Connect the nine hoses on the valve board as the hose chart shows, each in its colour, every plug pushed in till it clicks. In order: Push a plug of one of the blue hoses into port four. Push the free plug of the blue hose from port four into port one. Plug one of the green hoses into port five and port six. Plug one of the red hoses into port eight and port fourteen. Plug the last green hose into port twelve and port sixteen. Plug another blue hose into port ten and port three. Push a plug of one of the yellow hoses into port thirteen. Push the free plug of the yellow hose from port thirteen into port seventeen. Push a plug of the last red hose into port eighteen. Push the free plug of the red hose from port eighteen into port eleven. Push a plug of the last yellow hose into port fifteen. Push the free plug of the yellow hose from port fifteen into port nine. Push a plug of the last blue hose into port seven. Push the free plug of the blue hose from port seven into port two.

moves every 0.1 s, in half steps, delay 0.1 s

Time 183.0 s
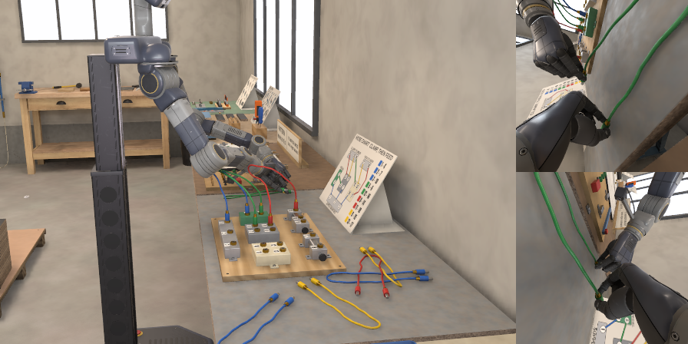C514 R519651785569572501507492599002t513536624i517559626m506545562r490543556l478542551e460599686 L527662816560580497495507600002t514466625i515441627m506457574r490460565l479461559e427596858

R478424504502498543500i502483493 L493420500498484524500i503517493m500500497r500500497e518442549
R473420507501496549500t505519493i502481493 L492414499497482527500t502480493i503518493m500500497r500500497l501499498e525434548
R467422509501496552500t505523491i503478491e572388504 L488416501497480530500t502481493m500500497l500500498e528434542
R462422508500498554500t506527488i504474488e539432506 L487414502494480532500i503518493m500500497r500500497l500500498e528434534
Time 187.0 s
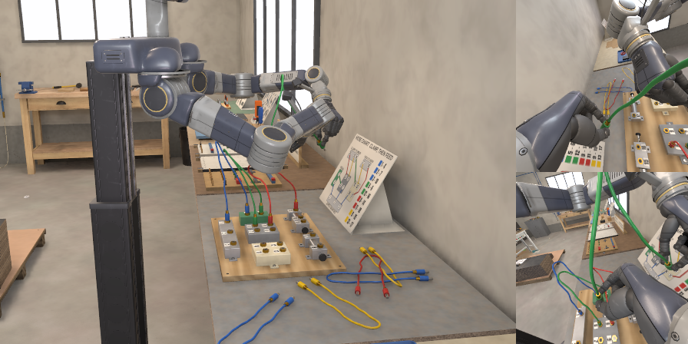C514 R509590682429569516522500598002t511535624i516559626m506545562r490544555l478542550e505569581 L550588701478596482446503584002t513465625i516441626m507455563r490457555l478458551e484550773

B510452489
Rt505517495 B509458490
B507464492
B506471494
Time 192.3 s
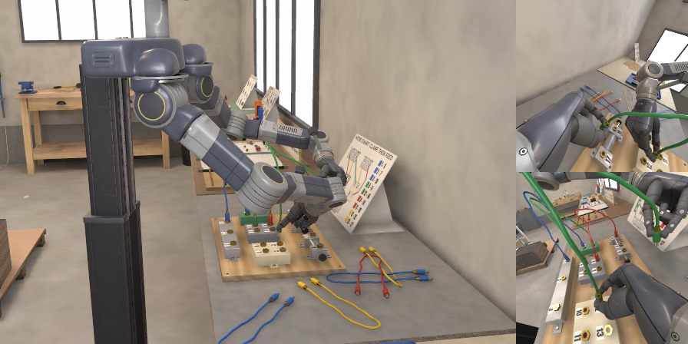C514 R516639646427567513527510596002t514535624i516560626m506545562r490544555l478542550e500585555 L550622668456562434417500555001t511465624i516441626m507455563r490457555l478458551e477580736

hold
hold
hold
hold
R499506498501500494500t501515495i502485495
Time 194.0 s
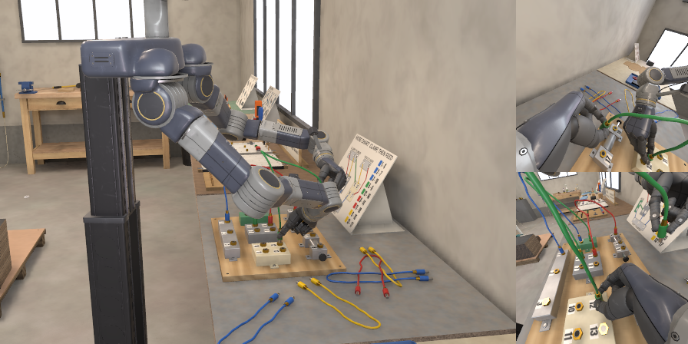C514 R516646646434574513527507596002t514535624i517559626m506545562r490544555l478542550e499588555 L550622668456562434417500555001t511465624i516441626m507455563r490457555l478458551e477580735

Rt501521492i502480491
Rt502525490i503476489m500500501r500500501l500500501
Rt504533484i505468483
R498506497t505534484i506468483
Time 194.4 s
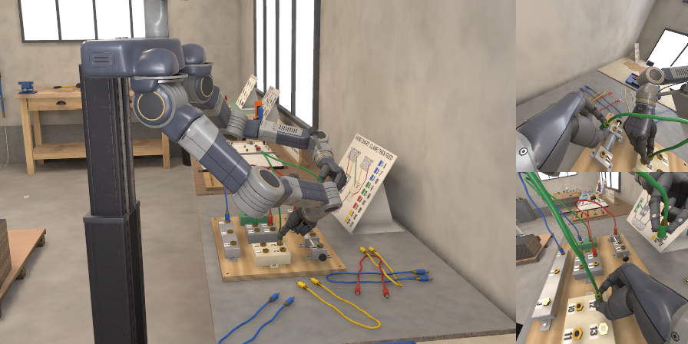C514 R516646646434574513527507596001t513535624i516559625m506545562r490544555l478542550e499588555 L550622668456562434417500555001t511465624i516441626m507455563r490457555l478458551e477580735

R499510496t505535483
R498516494
R498520494
R500520493
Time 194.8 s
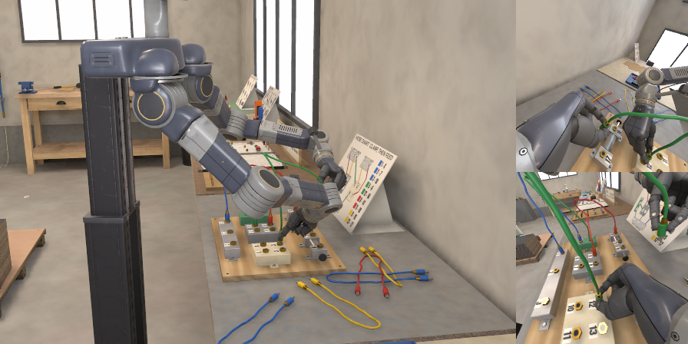C514 R516646646434574513527507596001t512536624i516558625m506545563r490543556l478542551e498588555 L550622668456562434417500555001t511465624i516441626m507455563r490457555l478458551e477580735

L499500498
Rt506534483i506467482
hold
hold
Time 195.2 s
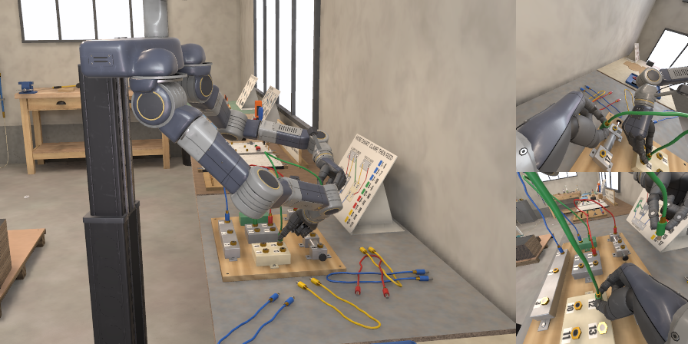C514 R516647646434574514527506596001t513536624i517558625m506545563r490543556l478542551e498588555 L549622668457562434417500555001t511465624i516441626m507455563r490457555l478458551e477580735

R496506498496500491500t502518493i502482493
R493498500495500484500t499500500i499500500
R493496500495500476500t500499500i500501500e503486478
R493494500494500472500t500498500i500503500
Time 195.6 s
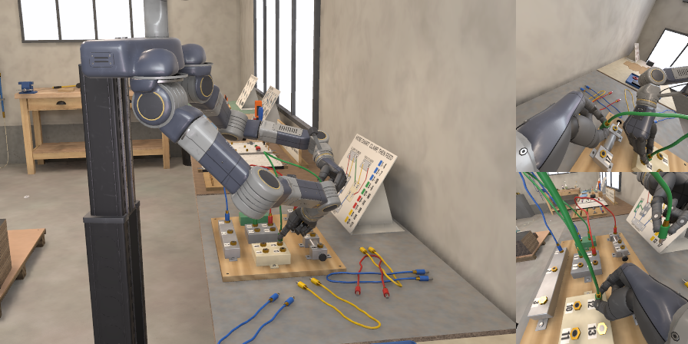C514 R516647646438578512527506596002t514535624i516559625m506545563r490543556l478542551e498588554 L550622668456562434417500555001t511465624i516441626m507455563r490457555l478458551e477580735

R490486500492500466500t500498500i500503500
R490478500492500462500
R490476500493500460500i500501500
R487480499492500459500t500499500m500499503r500498502l500499502 Lt507481494i503517494
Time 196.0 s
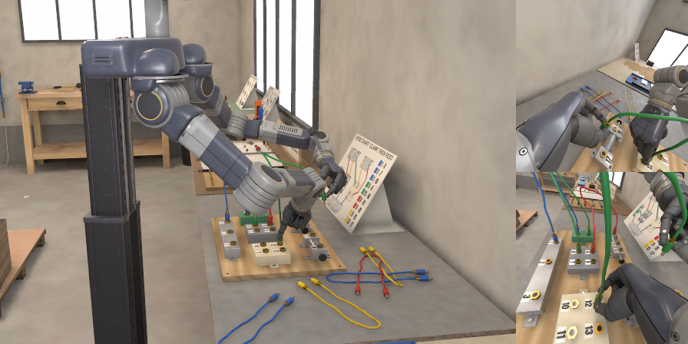C514 R516645646460591507529505596007t514532624i516562626m506545563r490543556l478542551e500583547 L550622668456562434417500556001t511465624i516441626m507455563r490457555l478458551e477580735

R489488498492500459500t501499500m500498504r500499504l500499503e516468488
R490494500493500460500t501505500i499496500m500499511r500497509l501497508
R493498500497500475500r500498508
Ri500495500
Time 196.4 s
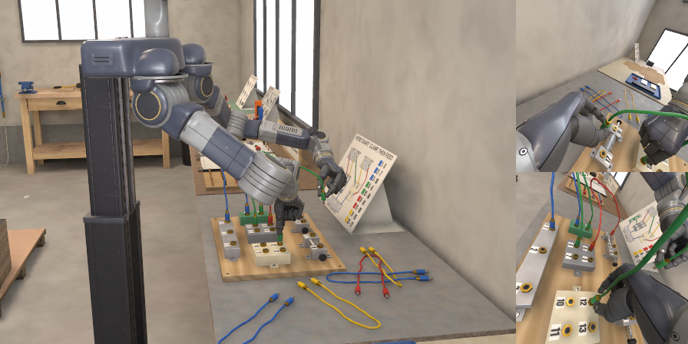C514 R515642646490599502530501595006t514532624i516562626m506543568r490542561l478540555e502577544 L550622668456562434417500555001t513464624i516441626m507455563r490457555l478458551e477580735

R499500498499500498500t501505500i501494500
Rt501505500i501495500
Rt500501500i500498500
Rt501505498i501495498m500500499r500500499l500500499 Lt504482494i503518493
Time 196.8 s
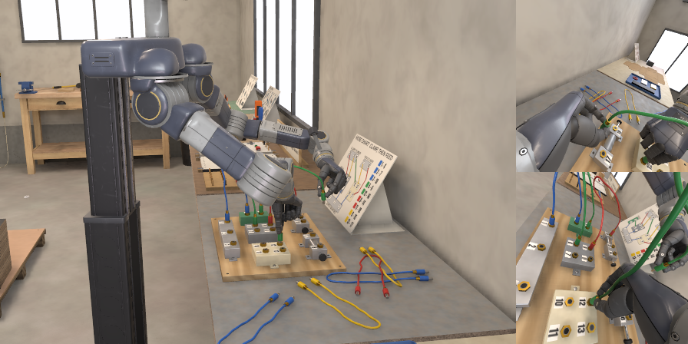C514 R515642646493600501530501595000t515537625i516557626m506543574r490540566l479539559e502577544 L550622668456562434417500555001t513464624i516441626m507455563r490457555l478458551e477580735

Rt501510496i502490496m500500497r500500497l501500498
Rt501513495i502488495l501500497
R498506497i502487495m500500497r500500497
R499512496t501513496m500500497r500500497l501500497
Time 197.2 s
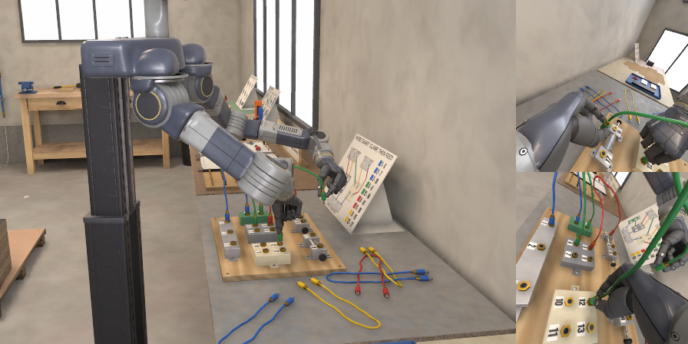C514 R515642646493600501530501595000t515537624i517556626m506544573r490540564l479539558e502577544 L550622668456562434417500555001t513465625i516441626m507455563r490457555l478458551e477580735

R501518494m500500497r500500497
R500524493m500500497r500500497l501501498
R500530493m500500497r500500497l500500498
R501534492
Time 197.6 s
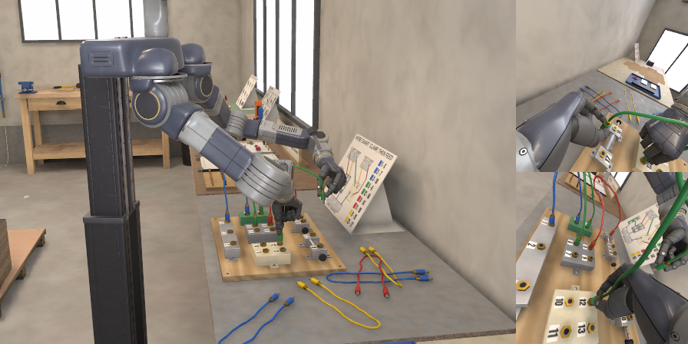C514 R515643647493600502530500595000t515538624i517555625m507544569r490540561l480539555e501578544 L549622668457562434417500555001t513465625i516441626m507455563r490457555l478458551e477580735

R500536490t501511497i501490497m500500497r500501498l500500498
R500538490t500507498i500493498l500501499
R501538492
Rm500500501r499501501l500501501
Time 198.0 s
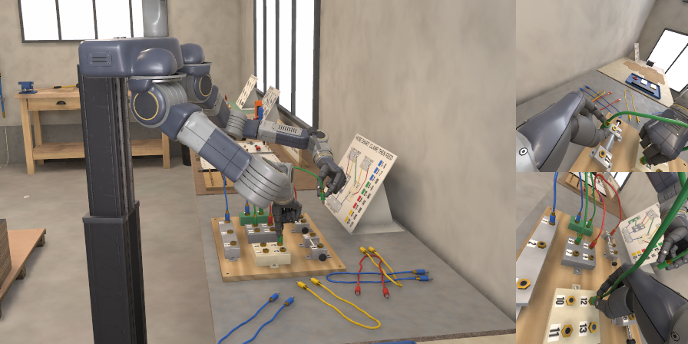C514 R515645646493600503530499596000t516537624i516555625m507544565r491541558l479539553e501579544 L549622668457562434417500555001t513465625i516441626m507455563r490457555l478458551e477580735

hold
hold
R501512494t500504499i501497499
R499496498t499500500i500499500m500500499r501500499l500500499
R498492501t500498500i500501500e507492502
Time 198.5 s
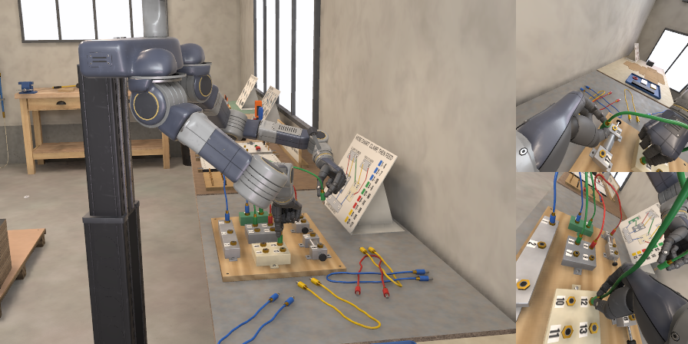C514 R515645646493600502530500596000t516536624i516555625m507544566r490541559l479540554e501579544 L549622668456562434417500555001t513465625i516441626m507455563r490457555l478458551e477580735

R500488500t500497500i499502500
R509478496t500497500i499504500
R517468493t500493500i499509500m500500502r499499502l500500502
R524454485i499509500m500498504r499500503l500500503
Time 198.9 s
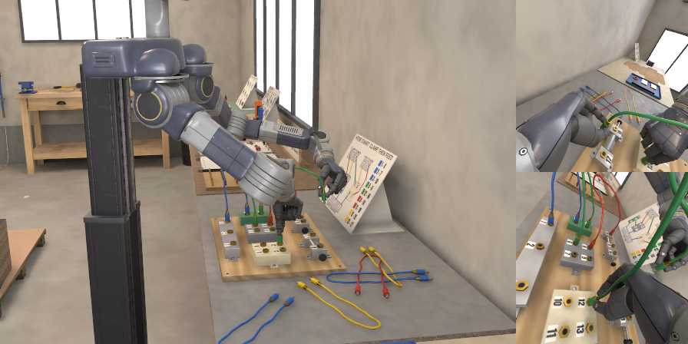C514 R516642646493600501530501595003t516533625i516557625m507544565r491541558l478540553e502577544 L550622668456562434417500555001t513465625i516441626m507455563r490457555l478458551e477580736

R526444478t500496500m500498504r499500504l500499503 L496498501
R518446477i500504500m500498504r500500502l500500503 L492494513500500503500
R509452476i500502500m500500502r500500502e503470478 L484490532499500506500
R505438469500498500500m500500502r500500502l500500502e503460470 L474488559498500507500
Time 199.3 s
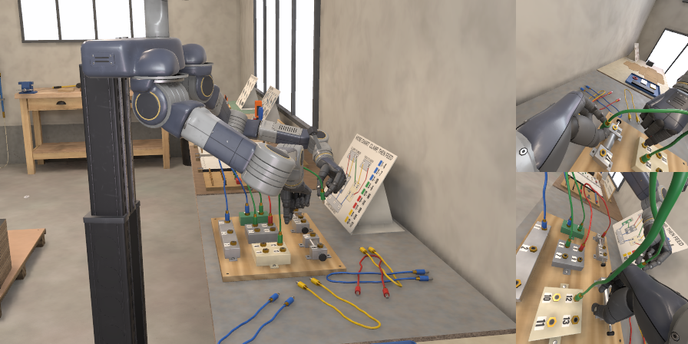C514 R521631643493600501530501595012t515527625i515566625m507542570r490541562l478540556e504571541 L549621670456561434417500556001t513465625i516441626m507455563r490457555l478458551e476580736

R506424464m500501502e498456464 L465494580497500510500
R507446465500498500500r500500502l500500501e492472469 L462518587498500511500
R507482472503496500500r500500502l501500501e489492478 L463546582498500511500t504480493i503519493
R504512482m499501502 L470570567497500510500t504476491i504523491
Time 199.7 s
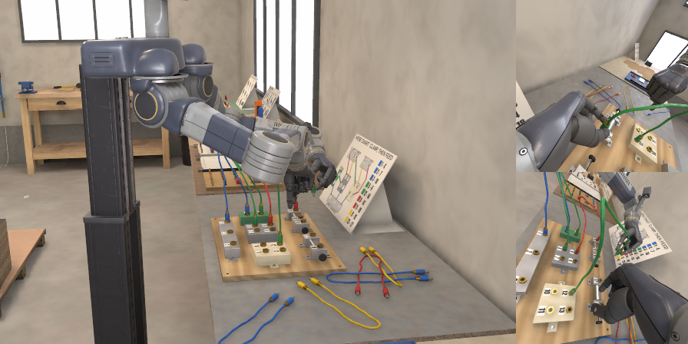C514 R523618636494600501529501596013t515527625i515567625m507542572r490541564l478540558e503563534 L543622686452557433417495555001t513465625i516441626m507455563r490457555l478458551e470578739

R505528489 L478580548499500508500t504473489i504526489
R501522494r500500501l500499501 L486568528t505470487i506529486e524512482
L491546514501502502500t506467485i506532484
L494522505t506469486i506530485
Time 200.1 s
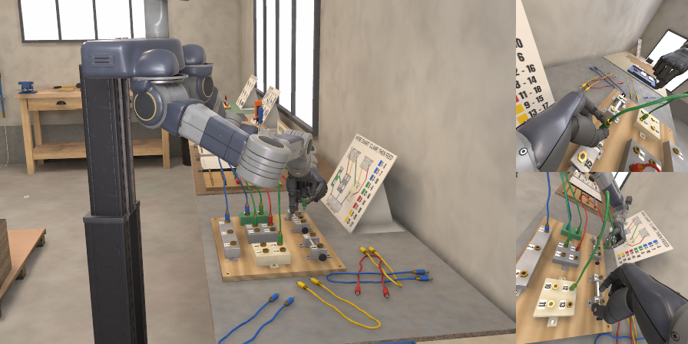C514 R524622633493600502527500596013t515527625i515567625m506543574r490541565l479540559e501565532 L538637698449553432417491555001t512464624i516442626m507455563r490457555l478458551e472582736

L494506499500500500500t506477491i504523490m500499499
Lt506483494i502517493
L499498498t508483494
hold
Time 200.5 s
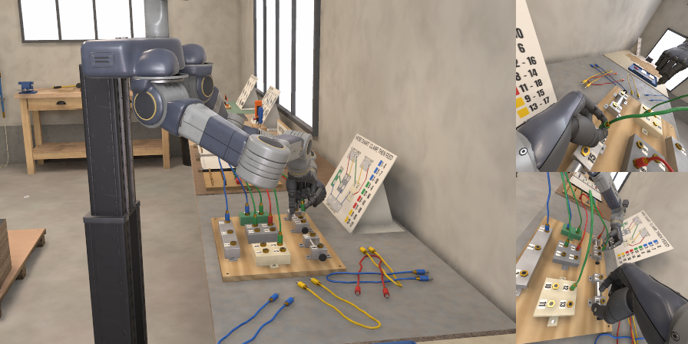C514 R524622633493600502527500596013t515527625i515567625m506543574r490541566l478539559e501565532 L537640698449553432417491555001t510464624i517442626m507454562r490457555l478458551e473583735

hold
hold
hold
hold
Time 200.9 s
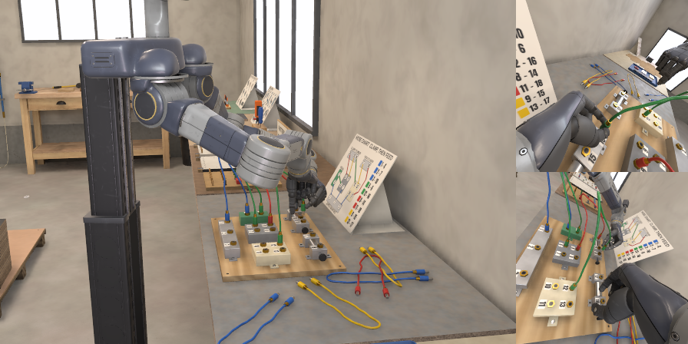C514 R524622633493600502527500596013t515527625i515567625m506543574r490541566l478539559e501565532 L537640699449553432417491555002t513465625i516441626m507454562r490457555l478458551e474583735

hold
hold
Lt503482494m500501501
hold
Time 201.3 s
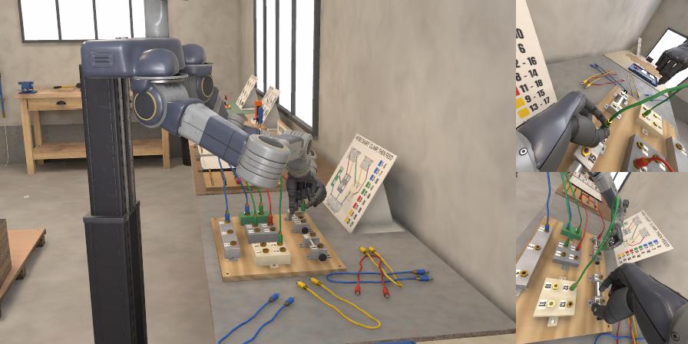C514 R524622633493600502527500596013t515527625i515567625m506543574r490541566l478539559e501565532 L537640699449553432417491555002t513465625i516441626m507454562r490457555l478458551e474583735

hold
hold
hold
hold
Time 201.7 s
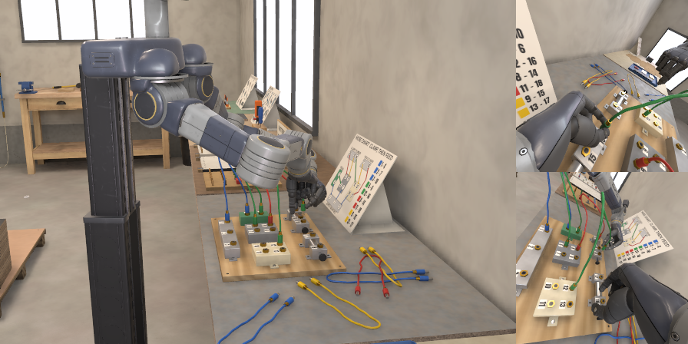C514 R524622633493600502527500596013t515527625i515567625m506543574r490541566l478539559e501565532 L537640699449553432417491555001t512465625i516441626m507455563r490457555l478458551e474583735

hold
hold
hold
hold
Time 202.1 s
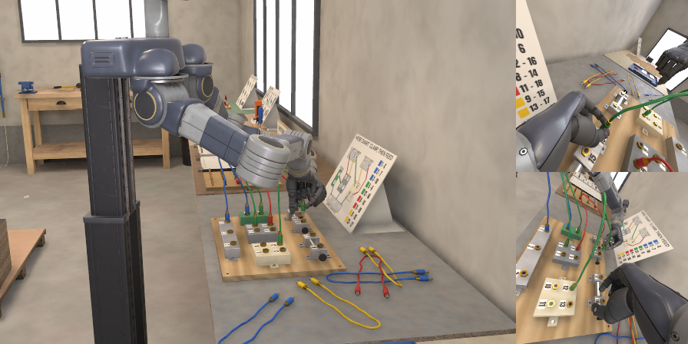C514 R524622633493600502527500596013t515527625i515567625m506543574r490541566l478539559e501565532 L537640699449553432417491555001t512465625i516441626m507455563r490457555l478458551e474583735

hold
L497504500498492501500t503482494i503516494
L496512501495484504500t503484495i503514495
L496516501494480502500t502485495
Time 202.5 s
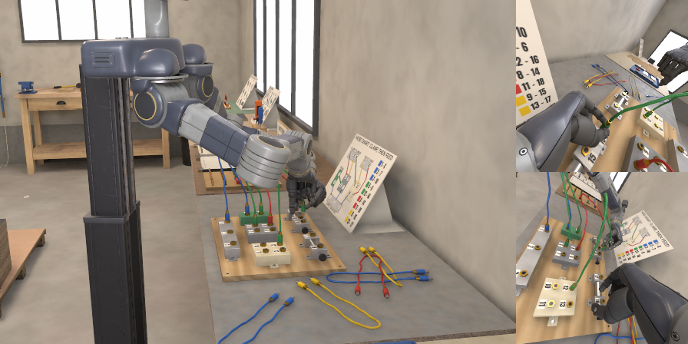C514 R524622633493600502527500596013t515527625i515567625m506543574r490541566l478539559e501565532 L537641699451551430415490552001t512465625i516441626m507455563r490457555l478458551e473583735

L496516501494482502500t503486496i502513496
L497512500497490502500t503487496i501512496
L498510497t504488496
L498510497i501512496
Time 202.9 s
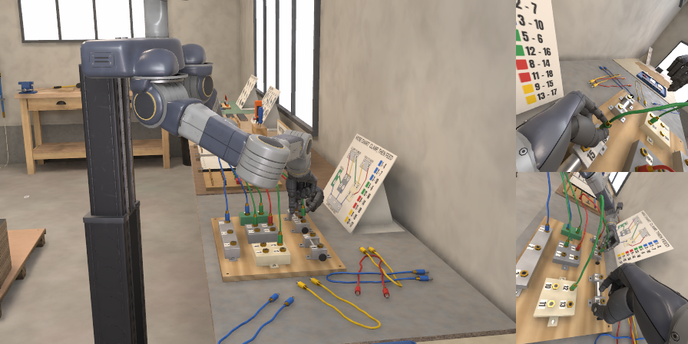C514 R524622633493600502527500596013t515527625i515567625m506543574r490541566l478539559e501565532 L537644699458548423410490543001t511464624i517441626m507455563r490457555l478458551e468587734

L499510498
L497508500i501511496
L494508499t502486496i501513496
L493508498t502484495i502515495
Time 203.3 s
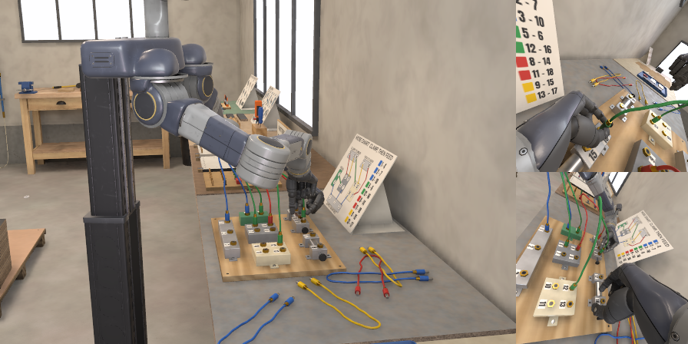C514 R524622633493600502527500596013t515527625i515567625m506543574r490541566l478539559e501565532 L537646699458548423410491543002t513465624i516441626m507455563r490457555l478458551e470587733

Lt502483494i502517494
L496506498t502481493i503519492
Lt502479492i503521491
Li503522491
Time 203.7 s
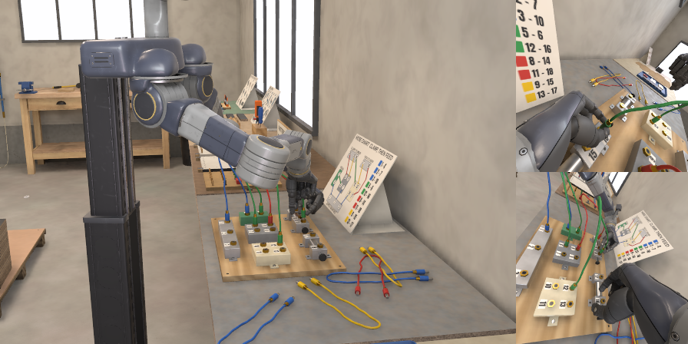C514 R524622633493600502527500596013t515527625i515567625m506543574r490541566l478539559e501565532 L537646699458548423410491543001t513464624i516441626m507455563r490457555l478458551e470588733

hold
Lt503474489i504525489r499500500
L496502498t506466484i507533483
Lt506465483i507534482
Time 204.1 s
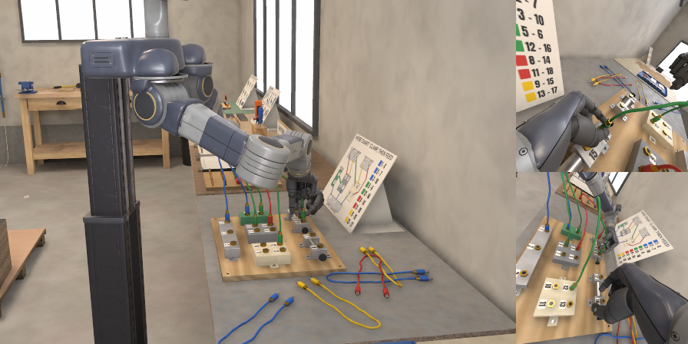C514 R524622633493600502527500596013t515527625i515567625m506543574r490541566l478539559e501565532 L537647699458548423410491543001t512464624i517441626m507455563r490457556l478458551e470588733

L497504500
L497510500
L496514501
L496516501
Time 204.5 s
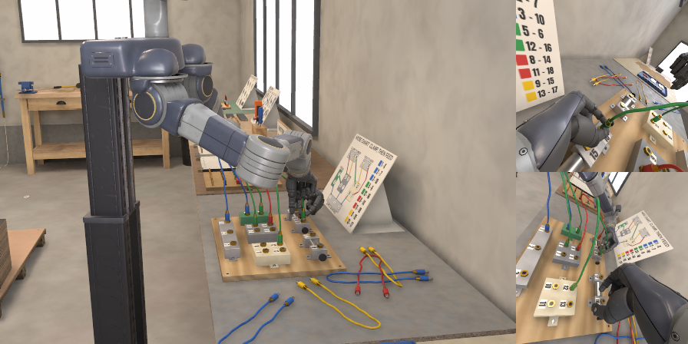C514 R524622633493600502527500596013t515527625i515567625m506543574r490541566l478539559e501565532 L537647699458548423410491543000t513464624i516442626m507455563r489457556l478458551e471588732

hold
hold
hold
hold
L493510498504500499500t503466483i506532483
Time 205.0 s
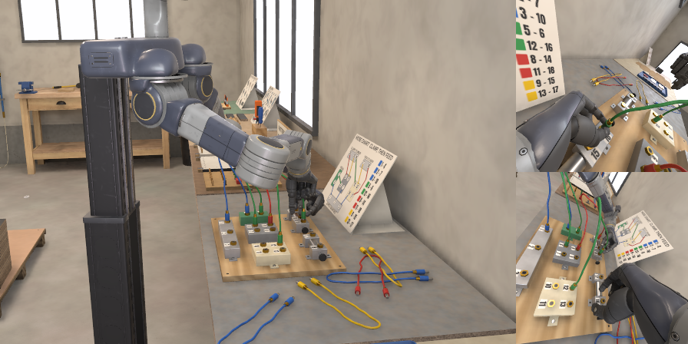C514 R524622633493600502527500596013t515527625i515567625m506543574r490541566l478539559e501565532 L538648699458548423410491543000t514464624i516442626m507455563r489457556l478458551e472588732

L495504496512500496500t501483494i503516494
L495496494521500492500t500501500i499500500e464490522
L493492490531500485500t500502500i499499500e448484528
L492490489539500479500t500502500i499497500
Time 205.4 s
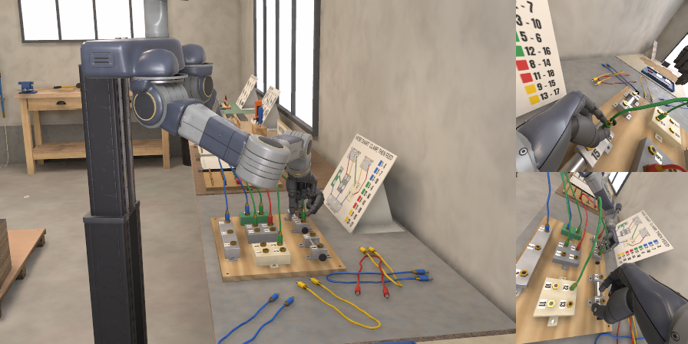C514 R524622633493600502527500596013t515527625i515567625m506543574r490541566l478539559e501565532 L538647699461558428410491542003t514466625i516441626m507455563r489457556l478458551e467587734

L492482489545500474500t500503500i500497500
L491472487552500472500t500503500i499497500
L492470489555500470500e452452533
L492474489555500470500m500500502r500501501l500501501e469446532
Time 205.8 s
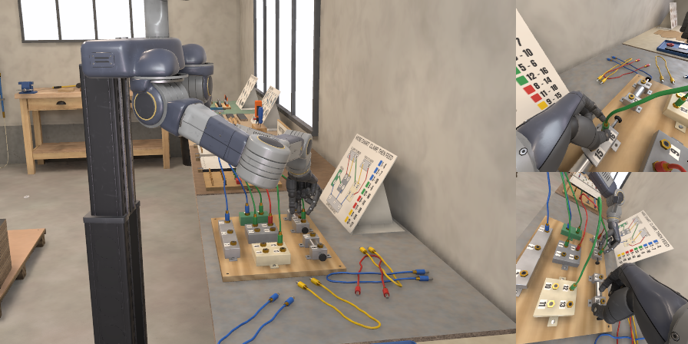C514 R524622633493600502527500596013t515527625i515567625m506543574r490541566l478539559e501565532 L537644698475586455408494539008t514469625i515437626m507455563r489457556l478458551e453582740

L493484488550500473500t501500500r500501502
L495492489547500476500i500500499m500501507r500500505l501502505e501450524
L496496491535500480500t501494500i501508500m499501510r500502510l501502508e510456520
L497496492516502488500i501507500e507478510
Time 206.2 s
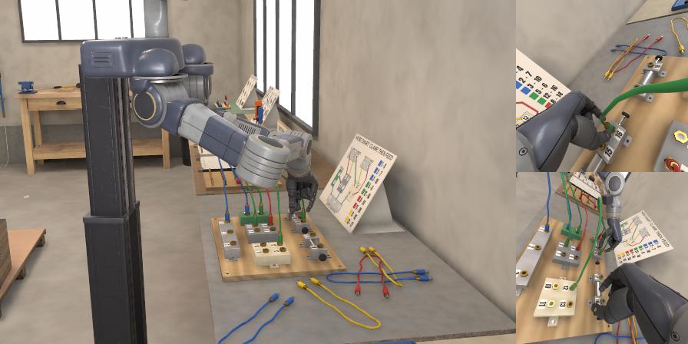C514 R524622633493600502527500596013t515527625i515567625m506543574r490541566l478539559e501565532 L536642697494599490408498538008t515469625i515437626m507456567r490458559l478460554e449570747

Lt500494500i501507500e504496502
Lt500495500i501508499
Lt500498499i500504499
Lt501494498i502508497m500500499r500500499l501500499
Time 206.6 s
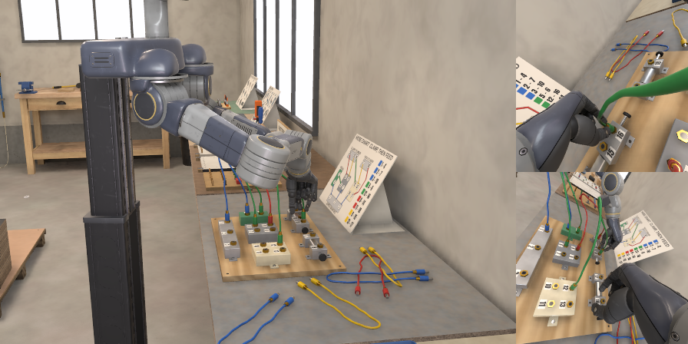C514 R524622633493600502527500596013t515527625i515567625m506543574r490541566l478539559e501565532 L536642697497600493408500539000t515464625i516443627m506456574r490460566l478461559e449567748

Lt501490496i502512495m501500497r500500497l501500497
Lt502483495i503516494
L497504500t501483495m500500497r500500497
L496510501m500500497r500500497l501499497
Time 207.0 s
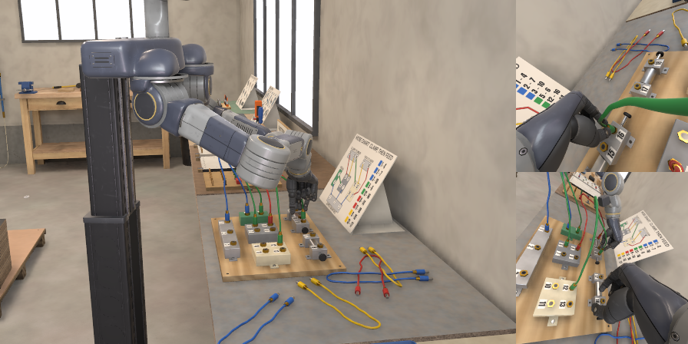C514 R524622633493600502527500596013t515527625i515567625m506543574r490541566l478539559e501565532 L537642697497600493408500539000t515465625i517447626m507456572r490460564l479461557e449567748

L494518502m500500497
L494524502m500500497r500500497
L495530504m500500497r500499497l500500498
L496532505
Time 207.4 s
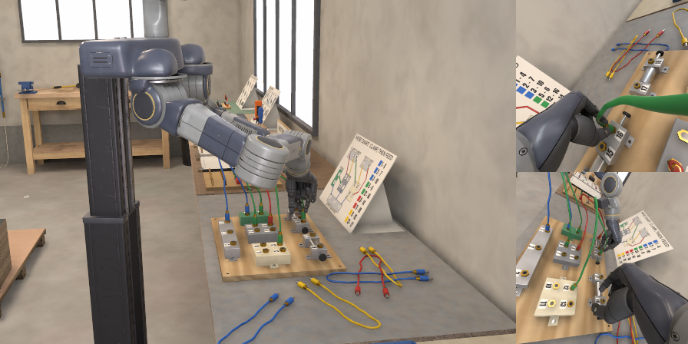C514 R524621633493600502527500596013t515527625i515567625m506543574r490541566l478539559e501565532 L537643697498600493408501538000t514464625i518446626m506456568r490460561l479460554e449568747

L493534508502500503500m500500497r500499497l500500498
L492530506
L492532506
Lt502489497i500510496m500499499r500499499l500499499
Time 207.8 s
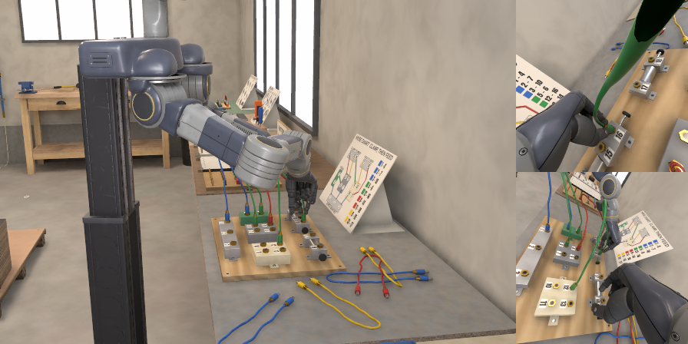C514 R524622633493600502527499596013t515527625i515567625m506543574r490541566l478539559e501565532 L537645697499600493408501538000t513464625i518446626m506456565r490459558l479460552e449569747

hold
Lm500500502r500499501l500499501
L492532509
hold
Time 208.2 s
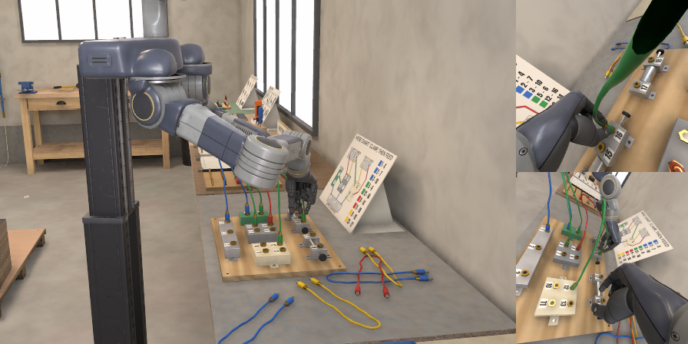C514 R524622633493600503527499596013t515527625i515567625m506543574r490541566l478539559e501565532 L537645697498600493408501538000t513464625i516446626m506456565r490458558l478459552e449570747

Lm500500502r500500502l501501502
hold
L495524506t501494499i501506499m500500501r500500501l500500501
L497506502t500499500i500501500m500500499r500500499l500499499
L500494500t500501500i500499500
L500492500t501503500i500498500
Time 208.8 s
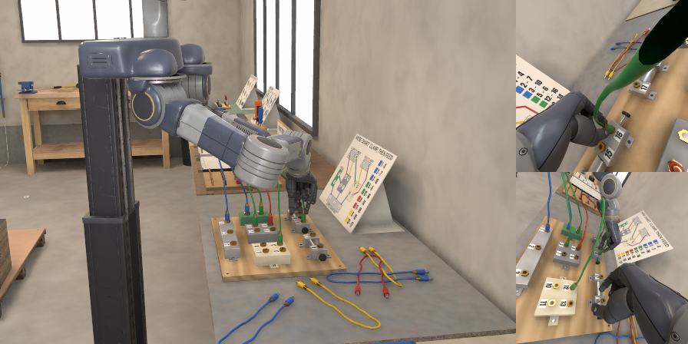C514 R524622633493600502527500596013t515527625i515567625m506543574r490541566l478539559e501565532 L537644697497600494408500539000t513464625i516445627m506456567r490458560l478459554e450569747

L499486506t500503499i499495499
L503474515t501506499i499489499m500500502r500500501l500501501
L504462522t501508500i499486498m500500504r500501504l500500502e504466512
L504448529t501505500i499490499m500500502r500501505l500500503e501456514
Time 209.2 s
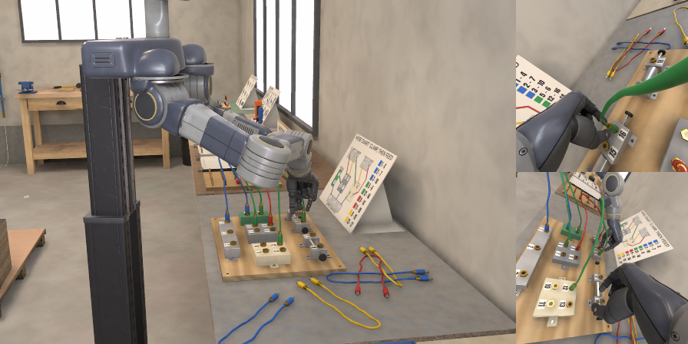C514 R524622633493600502527500596013t515527625i515567625m506543574r490541566l478539559e501565532 L538641699497600494408499538005t513469624i516442626m506456567r490458559l478459553e450567748

R498492497 L501442529t501502500m500500502r500501505l500500503e492458513
R496476491 L497448517i500500501m500500502r500501503e492468509
R494450482499498498500 L493444508r500500502l500500502e489468508
R492420472499496496500 L491422504i500501500m500500502e489460508
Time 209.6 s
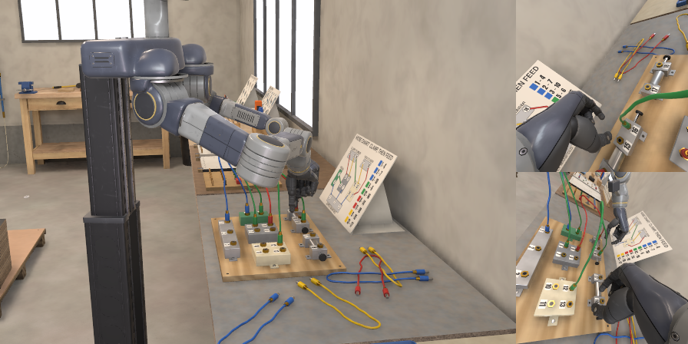C514 R524619633493600502527500596013t515527625i515567625m506543574r490541566l478539559e501563531 L538630704497600494408499538014t514474624i515432625m507456570r490460564l478459557e448558751

R487400465499494496500 L492402503m500500502r500500501l501501503e490444510
R487388462500492493500 L492390499m500500502e493440508
R488386464498486487500 L495388494m500500502l500501501e495440506
R492390469499480481500 L501390484m500500502l500501500e506442505
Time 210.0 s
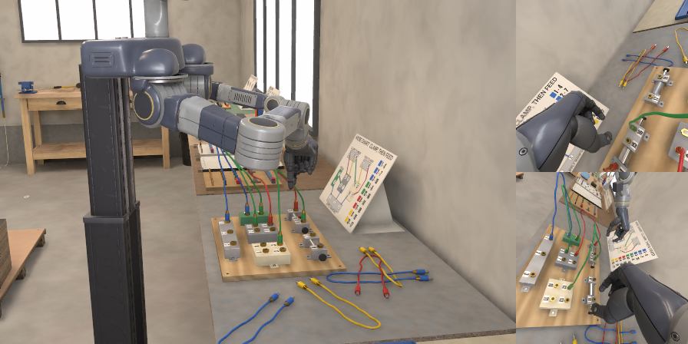C514 R522598626498600502523499597013t515527625i515567625m506543574r490541566l478539559e499552524 L537610705497600494408499538014t515474624i515433625m507456572r490460566l479460559e445547753

R499412481499474476500 L508394470503504498500e523440501
R507452500501466467500 L515404452512510493500
R516496518502460462500 L523426433521516487500
R523540535506460461500 L531458418527522480500
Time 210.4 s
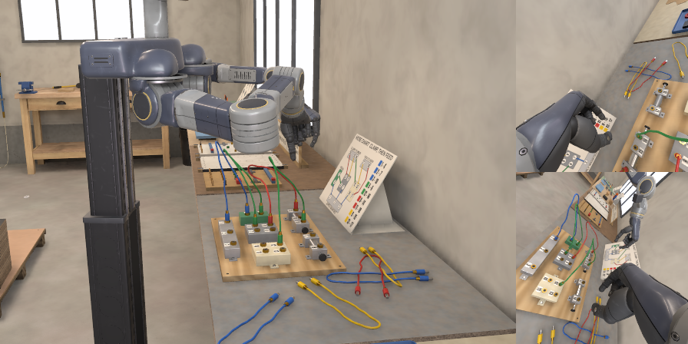C514 R523580622517599502503497600013t515527625i515567625m506543574r490541566l478539559e498545521 L539587699499600499409500542014t515474624i515433625m507457574r490460566l479461559e449533753

R523558538508466467500e505552516 L535492412534526475500e595452480
R516548528505476476500e502538509 L530526419536528471500
R507530517504486485500e500524507 L520542436532526472500
L508540460522520479500
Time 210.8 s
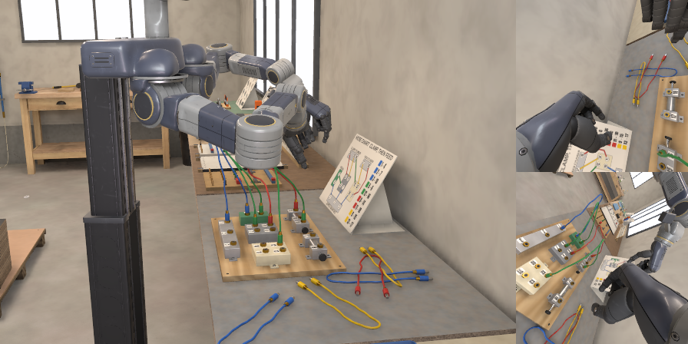C514 R529589630538591513477496597013t515527625i515567625m506543574r490541566l478539559e499554525 L547584682519596521419503558014t515474624i515433625m507457574r490460566l479461559e469523749

L500526483512512486500
L496512495505506494500
hold
hold
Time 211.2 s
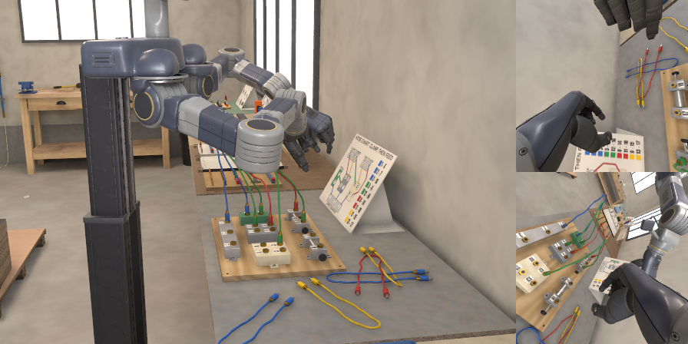C514 R529591631540590515474496597013t515527625i515567625m506543574r490541566l478539559e499555525 L549590677532590529426504567014t515474624i515433625m507457574r490460566l479461559e476528747

hold
hold
R497500500
B499496503
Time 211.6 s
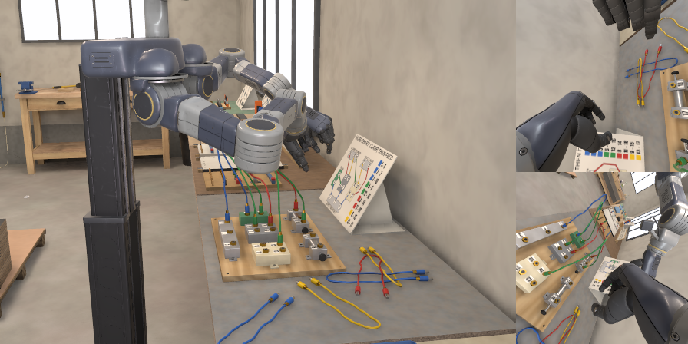C514 R530591631540590515474496597013t515527625i515567625m506543574r490541566l478539559e499555525 L549590677531590529426504567014t515474624i515433625m507457574r490460566l479461559e476528747

B496487508
B492477514
B489468520
B487460526
